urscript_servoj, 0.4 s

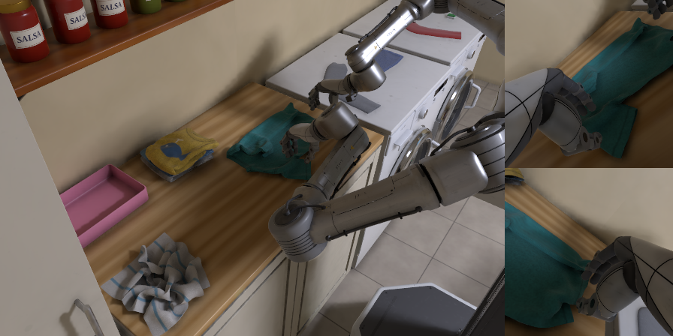R joints 87 52 -101 109 -148 60 -78, 650 -147 70, 22 0 -98, 98 1 22, 31, tips 15 29 134, 25 74 135, 6 76 135, -11 75 132. L joints 44 44 -64 129 19 -89 77, 561 104 76, 5 0 -100, -99 12 -5, 36, tips 14 -25 134, 25 -77 136, 6 -78 135, -12 -78 131. Torso joints 767. Base. Camera 47 970 915, 47 -58 -67, -78 -63 0
servoj([1.5193, 0.9007, -1.7542, 1.8991, -2.5906, 1.0553, -1.3607]) # right
rq_move(180) # right
set_thumb([0.015, 0.029, 0.134]) # right
set_index([0.025, 0.074, 0.135]) # right
set_middle([0.006, 0.076, 0.135]) # right
set_ring([-0.011, 0.075, 0.132]) # right
servoj([0.7627, 0.7692, -1.1193, 2.2566, 0.3298, -1.5500, 1.3434]) # left
rq_move(165) # left
set_thumb([0.014, -0.025, 0.134]) # left
set_index([0.025, -0.077, 0.136]) # left
set_middle([0.006, -0.078, 0.135]) # left
set_ring([-0.012, -0.078, 0.131]) # left
set_torso([0.767])
set_base([0.000, 0.000, 0.0000])

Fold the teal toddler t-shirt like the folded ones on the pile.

servoj([1.4575, 0.8657, -1.7553, 1.8854, -2.6892, 1.0831, -1.3069]) # right
rq_move(182) # right
set_thumb([0.015, 0.030, 0.133]) # right
set_index([0.025, 0.073, 0.135]) # right
set_ring([-0.011, 0.074, 0.132]) # right
servoj([0.7401, 0.7551, -1.1555, 2.2233, 0.2815, -1.5216, 1.3617]) # left
rq_move(166) # left
set_thumb([0.014, -0.025, 0.133]) # left
set_index([0.025, -0.076, 0.136]) # left
set_middle([0.006, -0.077, 0.135]) # left
set_base([0.000, 0.000, -0.0005])
